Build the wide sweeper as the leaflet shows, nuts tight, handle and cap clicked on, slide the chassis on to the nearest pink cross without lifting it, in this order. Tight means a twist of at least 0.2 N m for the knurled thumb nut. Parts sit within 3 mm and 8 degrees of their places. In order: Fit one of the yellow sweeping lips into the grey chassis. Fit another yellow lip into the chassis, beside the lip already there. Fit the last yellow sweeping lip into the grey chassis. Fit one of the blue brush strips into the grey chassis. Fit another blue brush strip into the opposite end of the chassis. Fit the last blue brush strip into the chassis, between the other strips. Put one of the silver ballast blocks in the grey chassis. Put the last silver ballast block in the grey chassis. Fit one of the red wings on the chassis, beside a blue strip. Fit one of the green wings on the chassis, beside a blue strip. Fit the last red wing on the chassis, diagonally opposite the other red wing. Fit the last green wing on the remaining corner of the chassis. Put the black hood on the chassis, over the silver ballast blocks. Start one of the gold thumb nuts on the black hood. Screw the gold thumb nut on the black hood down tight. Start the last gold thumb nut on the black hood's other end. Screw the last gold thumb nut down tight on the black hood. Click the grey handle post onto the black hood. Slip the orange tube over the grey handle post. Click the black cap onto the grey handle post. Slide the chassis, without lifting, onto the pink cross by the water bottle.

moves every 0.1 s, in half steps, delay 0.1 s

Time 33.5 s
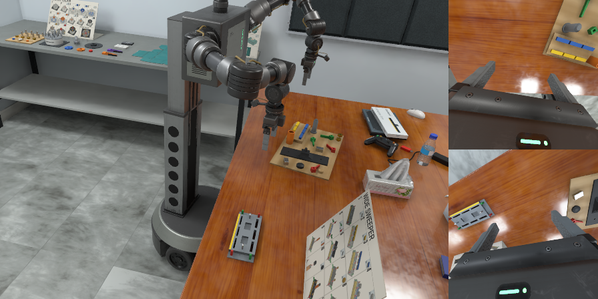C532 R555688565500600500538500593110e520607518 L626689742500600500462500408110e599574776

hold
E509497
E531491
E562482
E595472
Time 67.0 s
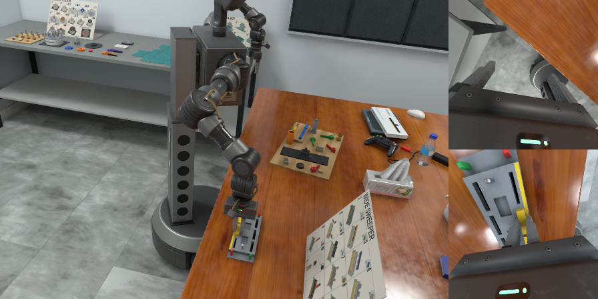C532 R527742497500600500402500521022e485636523 L557701810500600500523500403110e510592819

R500496500
R501482501
R507470504
R527464515
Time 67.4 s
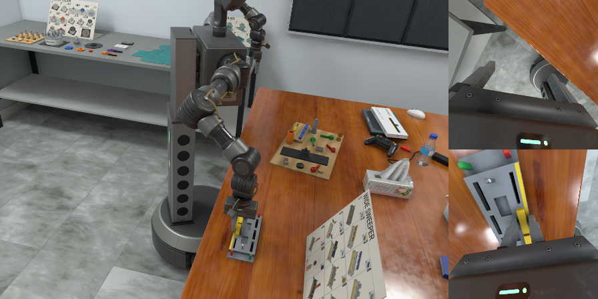C532 R527740497500600500402500521024e484635523 L557701809500600500523500403110e510592819

R550464528500502500500
R575474537e538496486
R589484545501502501503e553510481
R598490551501502501500
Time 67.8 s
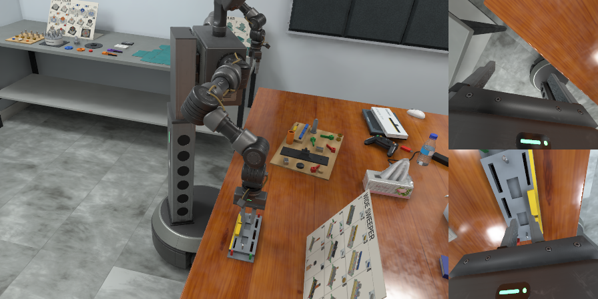C532 R539733503500600500403500522024e492633521 L557701810500600500523500403110e510592819

R596490552500502500500
R595490551500504500500
R596490552e580516485
R596492555500502500500
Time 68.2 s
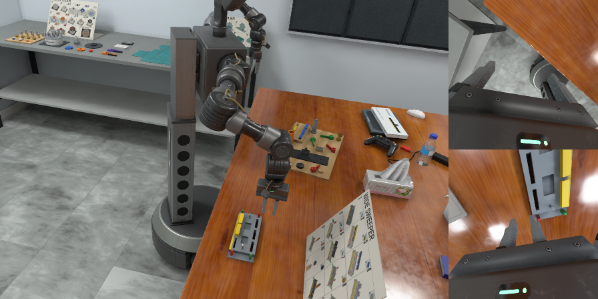C532 R560731514500600500403500525027e508635517 L557701810500600500523500403110e510592819

R594492558500502500500
R590492560
R588492564500502500503
R585492567500504500500
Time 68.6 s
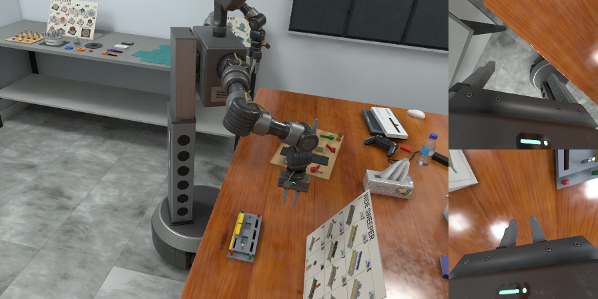C532 R578729525500600500403500526027e523637516 L557701809500600500523500403110e510592819

R581494571
R577494576501502499500
R572494578500502500500
R568494583500502500500
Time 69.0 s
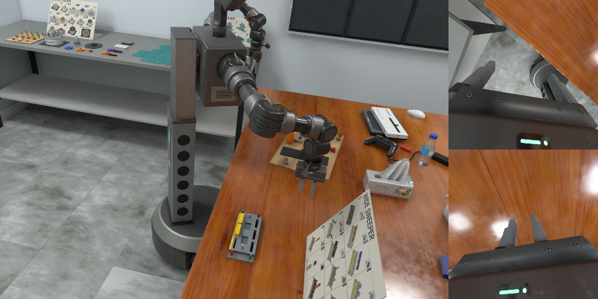C532 R596728540500600500404500528030e543638519 L557701810500600500523500403110e510592819

R563496587500502500500
R559496592500502500500e587500538
R555496596500502500500
R548496598500504500500
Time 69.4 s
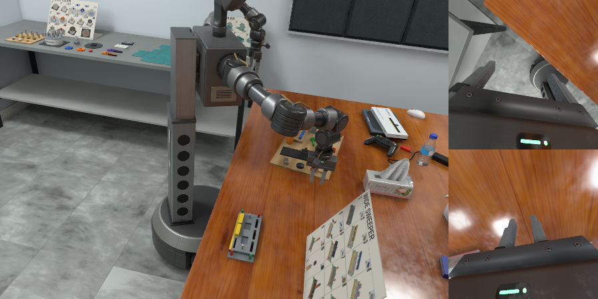C532 R611727562500600499405500530030e568640530 L557701809500600500523500403110e510592819

R541498599e581484554
R537496604501502499500e581468563 Le499500501
R531494604501502499500e576468568
R523496607500502500500e573484571
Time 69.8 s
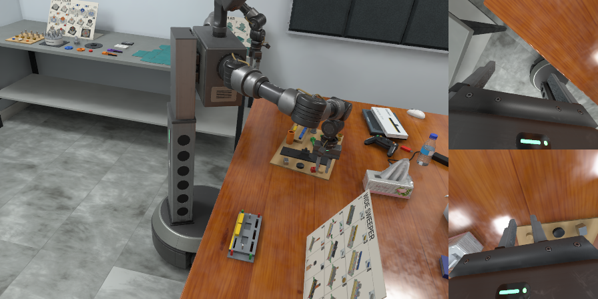C532 R620726584500600500405500532030e586635543 L557701810500600500523500403110e510592819

R519498606500502500500e567492577
R513498609501502501500e565484583
R507498609501504501500e559484586
R502496609e552492585
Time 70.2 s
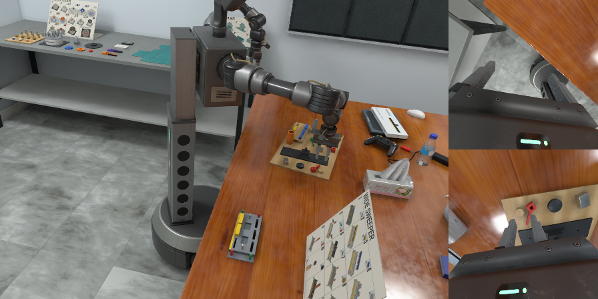C532 R623726604500600499406500533030e597633556 L557701810500600500523500403110e510593819

R495498608501502499500e545502584
R489498608501502499500e541500585
R486498608500502500500
R483498608500502500500e534490595
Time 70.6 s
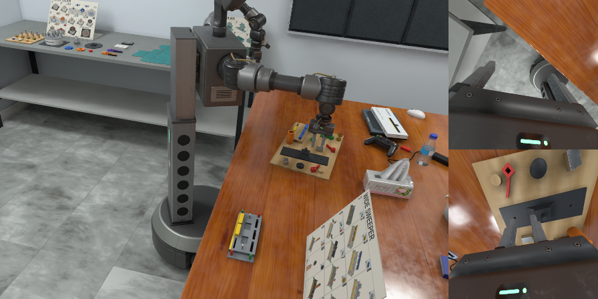C532 R622725630500600500407500536030e609632580 L557701810500600500523500403110e510592819

R479498607500502500500e527484600
R481496605500504500500e520488604
R479498607e514500604
R479500607e510504597
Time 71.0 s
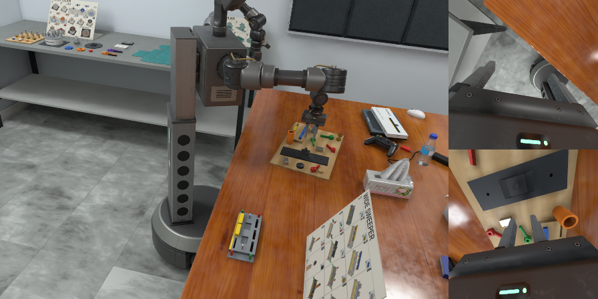C532 R618725654500600499407500538030e614630602 L557701810500600500523500403110e510592819

R479506607503502500500e503512599
R478510605e497516599
R478514605500504500500e492516605
R480514597
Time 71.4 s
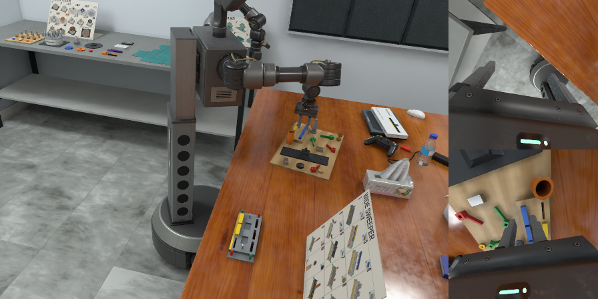C532 R614726674500600500408500539030e614632619 L557701810500600500523500403110e510593819

R483518583
R489522556
R495524531
R499516510
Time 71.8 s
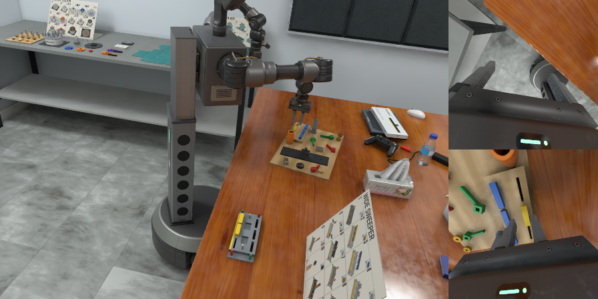C532 R610731692500600499408500540030e611637638 L557701810500600500523500403110e510592819

hold
hold
hold
R500508500500502500500
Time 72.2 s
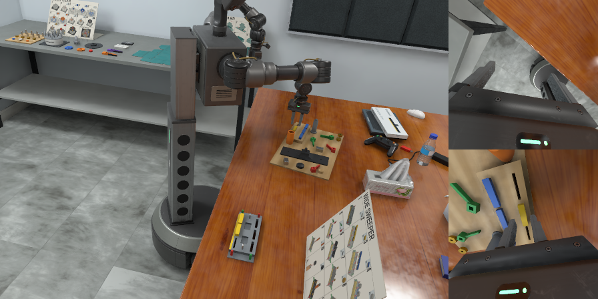C532 R610732693500600500408500540030e611638638 L557701810500600500523500403110e510592819

R500516500
R499526499
R499528499
R500526500
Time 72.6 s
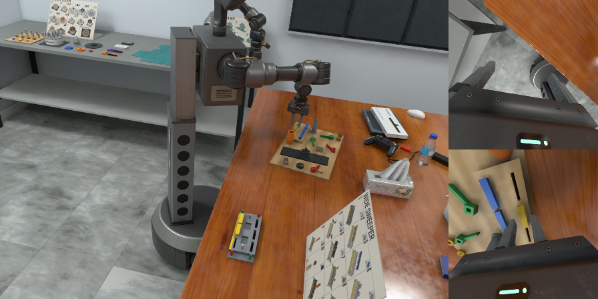C532 R610735693500600500409500541030e610640638 L557701810500600500523500403110e510592819

R500520500
R499512499
hold
hold
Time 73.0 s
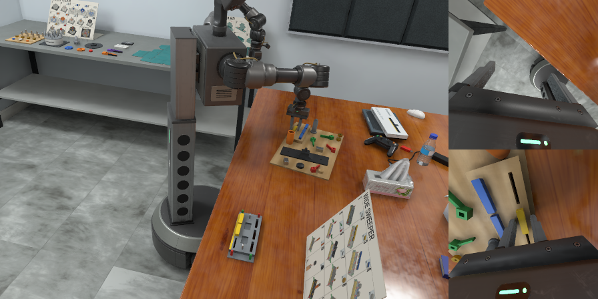C532 R610740693500600499409500541030e610643639 L557701810500600500523500403110e510592819

R500500500500500500470
hold
hold
hold
hold
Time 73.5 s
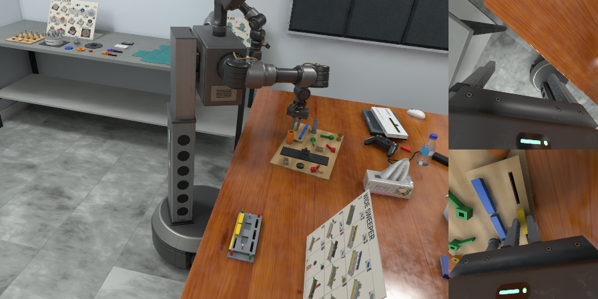C532 R610740693500600499409500541013e610643639 L557701810500600500523500403110e510592819

hold
hold
hold
R500482500
R500462500
